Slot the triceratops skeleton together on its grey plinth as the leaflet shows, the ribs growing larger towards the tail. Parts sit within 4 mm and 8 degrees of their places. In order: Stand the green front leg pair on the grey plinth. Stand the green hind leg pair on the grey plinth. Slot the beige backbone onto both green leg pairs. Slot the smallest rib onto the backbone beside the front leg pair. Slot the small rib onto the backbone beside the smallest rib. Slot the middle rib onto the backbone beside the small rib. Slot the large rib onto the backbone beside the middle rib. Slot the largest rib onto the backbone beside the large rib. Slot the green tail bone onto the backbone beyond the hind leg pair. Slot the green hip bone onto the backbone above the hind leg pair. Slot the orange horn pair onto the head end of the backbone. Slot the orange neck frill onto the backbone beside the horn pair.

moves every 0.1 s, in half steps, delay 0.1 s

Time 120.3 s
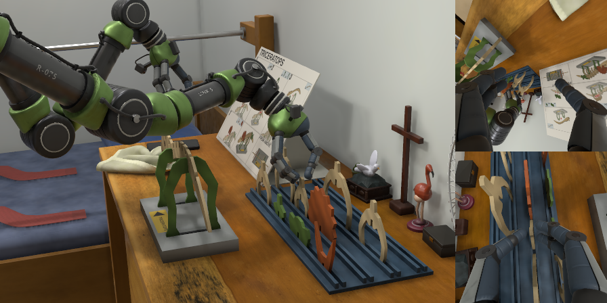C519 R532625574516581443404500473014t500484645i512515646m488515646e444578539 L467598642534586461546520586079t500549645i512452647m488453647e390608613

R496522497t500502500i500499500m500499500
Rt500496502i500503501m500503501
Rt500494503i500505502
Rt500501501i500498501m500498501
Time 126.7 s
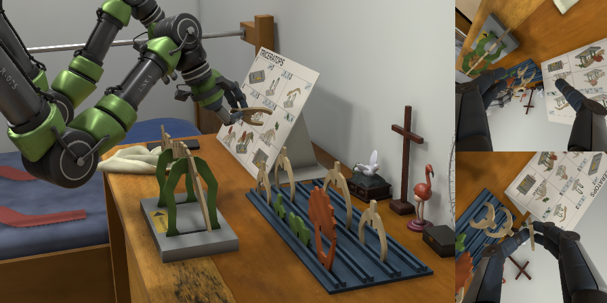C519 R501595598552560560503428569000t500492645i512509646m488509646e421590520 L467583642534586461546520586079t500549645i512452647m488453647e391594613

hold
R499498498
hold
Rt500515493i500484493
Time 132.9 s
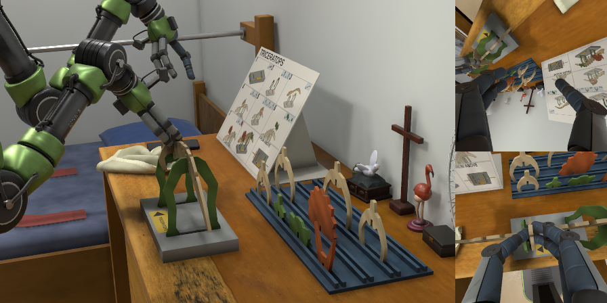C519 R465603581558581510522496403000t500491645i512508646m488509646e397599494 L467583641534586461546520586079t500549645i512452647m488453647e390593613

Rt500499500i500499500m500499500
Rt500498500i500501500m500501500
Rt500498500i500502500m500503500
Rt500497500i500503500m500504500
Rt500496500i500504500m500504500
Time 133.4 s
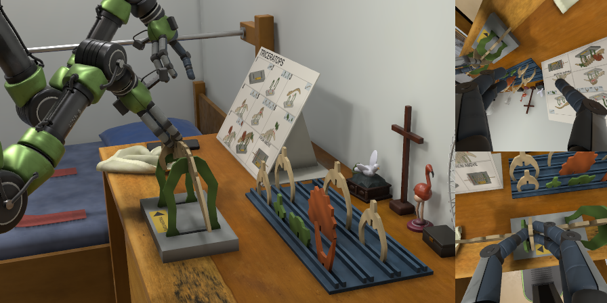C519 R465603581558581510523496403004t500489645i512510647m488510646e397599494 L467583641534586461546520586079t500549645i512452647m488453647e390593613

Rt500496500m500504500
R498500496t500497500m500504500
R500492496t500498500
R500480496
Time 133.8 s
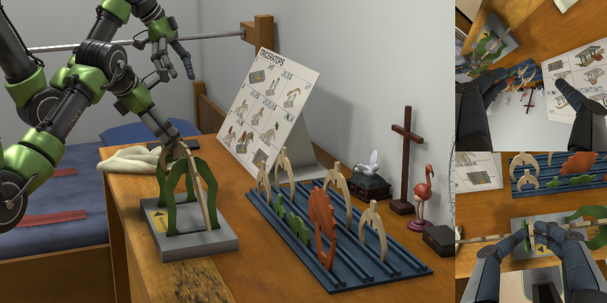C519 R465604581557581509523495403011t500486645i512513646m488514646e397599494 L467583642534586461546520586079t500549645i512452647m488453647e390593613

R504464498m500499500
R507452501t500501500
R511448504
R513450505t500500501m500500501
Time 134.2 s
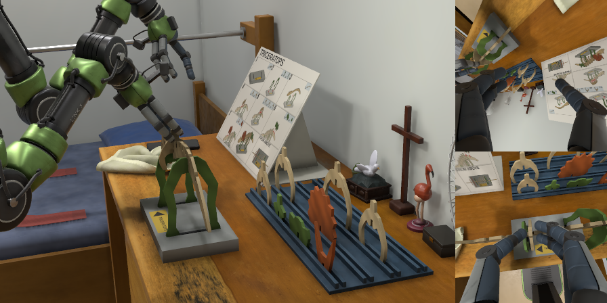C519 R465599581557581509523495403013t500485645i512514646m488515646e398599497 L467583641534586461546520586079t500549645i512452647m488453647e390593613

R511460508t500499501i500501500
R503476516
R496492520t500499500
R495504518
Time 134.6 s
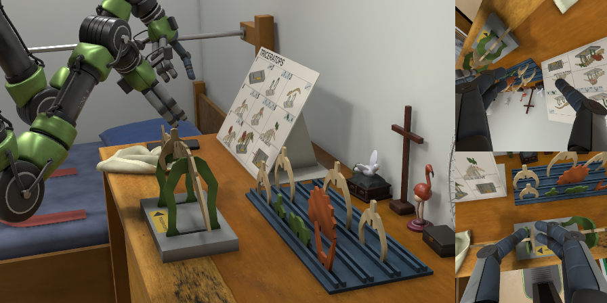C519 R468592583557581509523495403013t500484645i512515647m488515647e402598502 L467583642534586461546520586079t500549645i512452647m488453647e390593613

R495510509
R498514501
R498516496
R500514496
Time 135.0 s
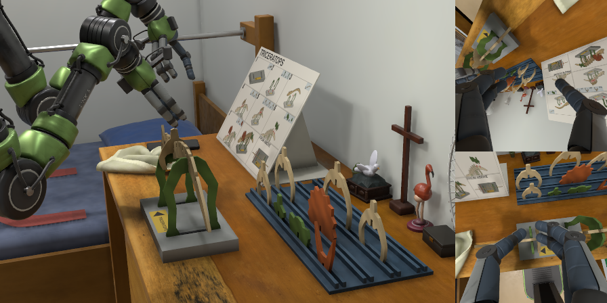C519 R467594585557581509523495403014t500484645i512515647m488515647e402598503 L467583642534586461546520586079t500549645i512452647m488453647e390593613

R500514496m500501500
hold
Rm500502501
hold
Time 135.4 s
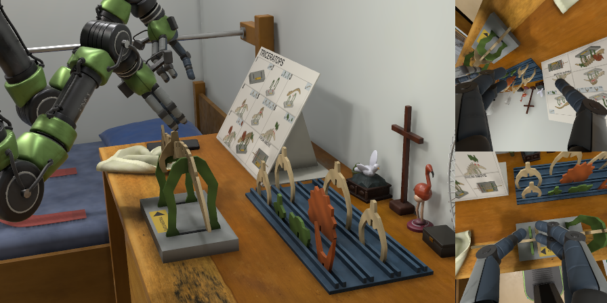C519 R467595585558581510523495403014t500484645i512515647m488514646e401598502 L467583641534586461546520586079t500549645i512452647m488453647e390593613

hold
Rm500503502
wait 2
R498490496497498499500m500504502
R499476494495494498500
R503470492487484491500
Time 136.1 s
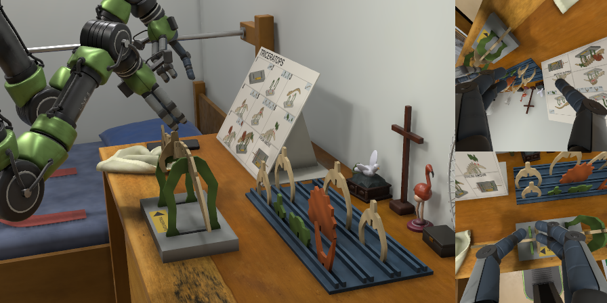C519 R467594585558581509524494403015t500484645i512515647m488517647e402598503 L467583641534586461546520586079t500549645i512452647m488453647e390593613

R508472489476472483500t500497500i500503500m500502500
R518482487464460475500m500501499
R528492484457452470500
R538498486456448468500
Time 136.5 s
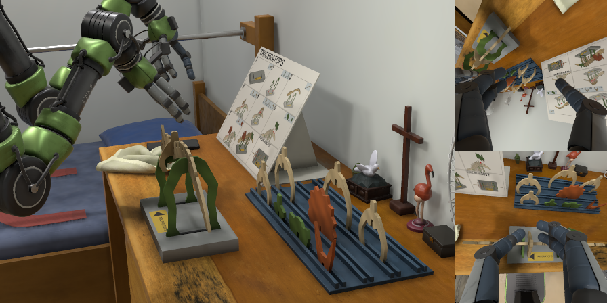C519 R469591583564576508538477410019t500481645i512517647m488518647e403597505 L467583641534586461546520586079t500549645i512452647m488453647e390593613

R546500489458444467500
R551500495458442467500
R555502498459440466500
R556502502462440467500
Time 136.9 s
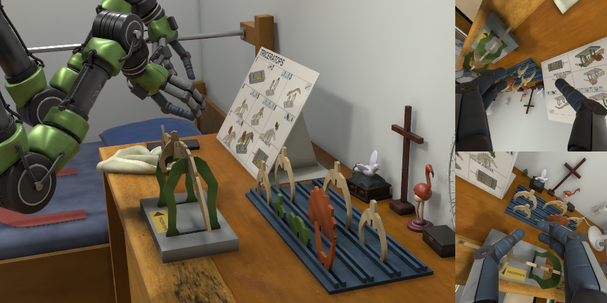C519 R479591582576563514557445440020t500481645i512518647m488518647e406596507 L467583641534586461546520586079t500549645i512452647m488453647e390593613

R557504504462438467500
R556504506463436469500
R557506508465436468500
R555508509466434472500
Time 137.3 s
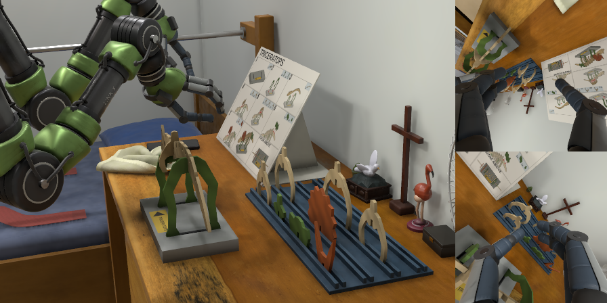C519 R488591584579554528561426472020t500481645i512518647m488518647e409596507 L467583641534586461546520586079t500549645i512452647m488453647e390593613

R554510510468434471500
R550512507469432473500
R546514507471432472500
R542514504474430473500
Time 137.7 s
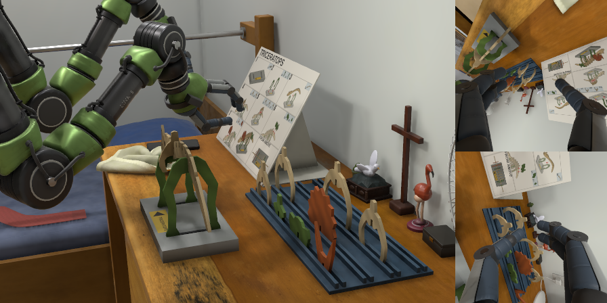C519 R497593586573549549551415509020t500481645i512518647m488518647e413595508 L467583641534586461546520586079t500549645i512452647m488453647e390593613

R539514503474430473500
R535516499474430473500
R530518497475430472500
R526520494477428471500
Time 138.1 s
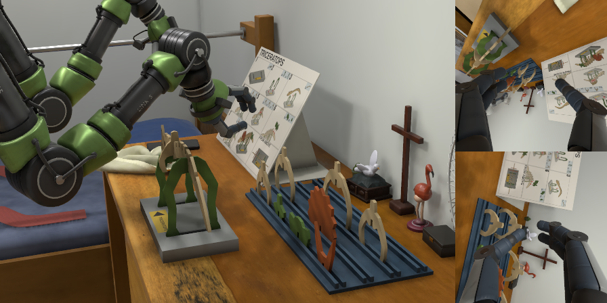C519 R504596588556548568527412539020t500481645i512518647m488518647e417594508 L467583641534586461546520586079t500549645i512452647m488453647e390593613

R522520491477428471500
R520520486479428470500
R516520483479430470500
R513520481481430469500
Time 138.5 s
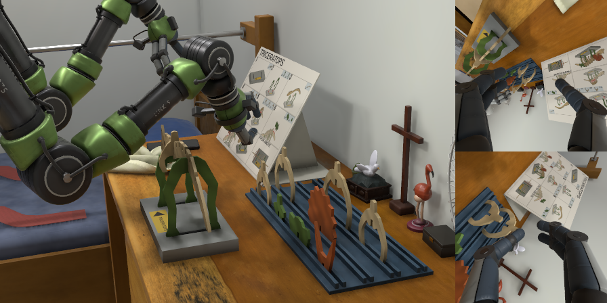C519 R508600587532550581492417554020t500481645i512518647m488518647e422592507 L467583641534586461546520586079t500549645i512452647m488453647e390593613

R510522480483430468500
R511524477483430466500
R511524477483430464500
R509522478484432463500
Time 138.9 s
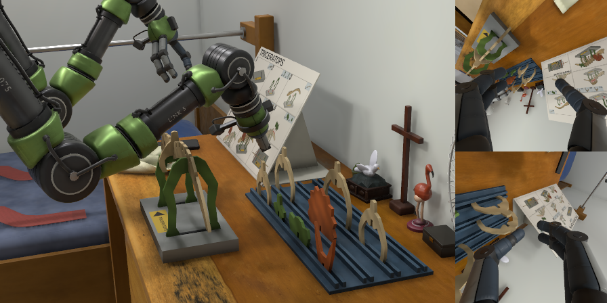C519 R509604584508554584455427551020t500481645i512518647m488518647e426591506 L467583641534586461546520586079t500549645i512452647m488453647e390593613

R509524478485432460500
R510524480487434460500
R512524483488434457500
R512524488491436453500
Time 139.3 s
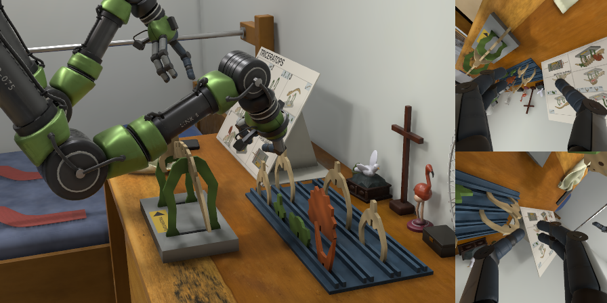C519 R511608580488562578423445532020t500481645i512518647m488518647e429590505 L467583641534586461546520586079t500549645i512452647m488453647e390593613

R513526494492438451500
R513526500495440449500
R513524509497442448500
R511526519500448449500
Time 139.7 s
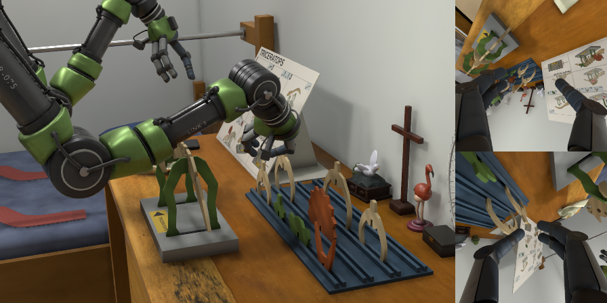C519 R514613580479570568403474497020t500481645i512518647m488518647e432589505 L467583641534586461546520586079t500549645i512452647m488453647e390593613

R510528526502456453500
R506532526502466463500
R501532521503478474500
R497522512504488485500
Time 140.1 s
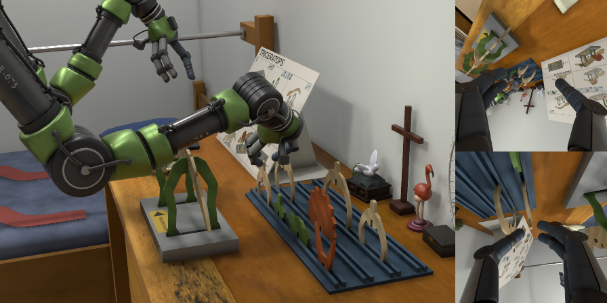C519 R515619584481574564403497475020t500481645i512518647m488518647e432589506 L467583641534586461546520586079t500549645i512452647m488453647e390593613

R496512506
R497502499501498497500
R497500499
hold
hold
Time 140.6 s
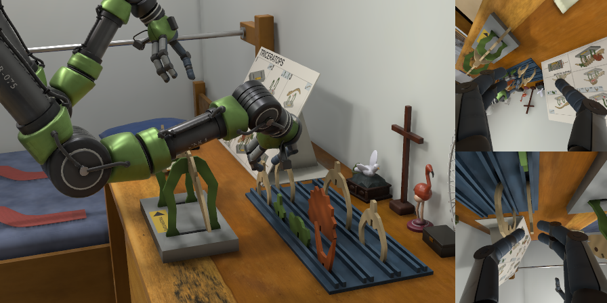C519 R515621585482574564404500473020t500481645i512518647m488518647e431589506 L467583641534586461546520586079t500549645i512452647m488453647e390593613

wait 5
R497498499
hold
hold
R497512499
R497528499t500504500i500497500m500496500
R496540497t500506498i500496498m500495498
R496546497t500503500i500497500m500497500
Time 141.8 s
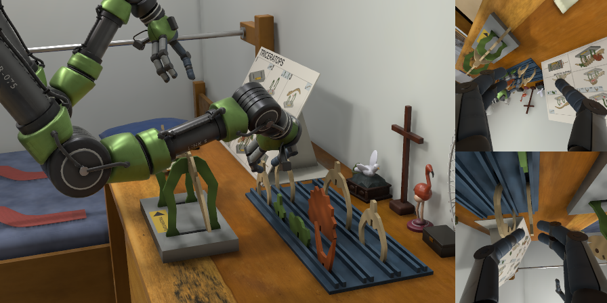C519 R515622586482574564404500473019t500482645i512517647m488518647e431589506 L467583641534586461546520586079t500549645i512452647m488453647e390593613

R496544497t500507497i500494498m500495498
R496542497t500499501i500500501m500500501
R497526499t500504499i500497499m500497499
Rt500497502i500502501m500502501
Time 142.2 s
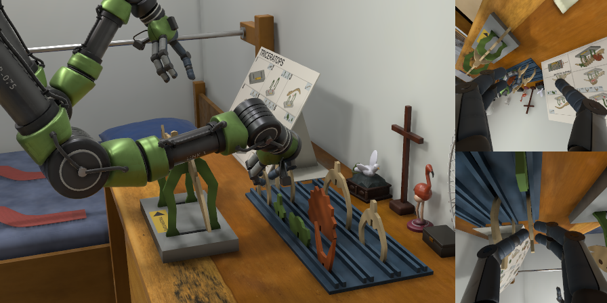C519 R515631585482574564404500473009t500487644i512513646m488513646e430589506 L467583641534586461546520586079t500549645i512452647m488453647e390593613

hold
R499500498t500501501i500498501m500498501
Rt500504500m500496500
Rt500505500i500496500m500495500
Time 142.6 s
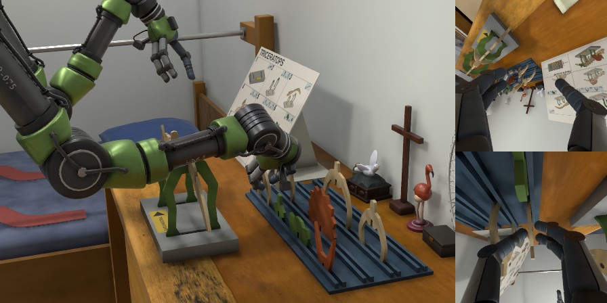C519 R515632586482574564404500473011t500486645i512514646m488514646e430589506 L467583641534586461546520586079t500549645i512452647m488453647e390593613

Rt500505500i500495500m500495500
Rt500499500i500495500m500495500
Rt500504498i500497499m500497499
Rt500514493i500491495m500491495
